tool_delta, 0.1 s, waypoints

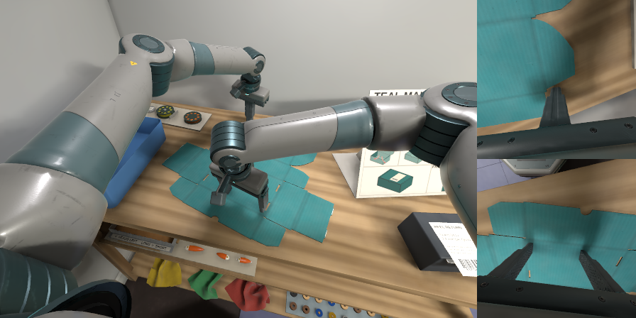R 23 508 358, 14 96 23, -85 0 53, 104. L 51 511 738, 4 98 18, -87 -6 49, 0. Base. Head 24 44. Camera 525, 1 70 71, 100 -1 0

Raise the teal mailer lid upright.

R504495512500502500501 L512501490502500503500 B500500500 E501500
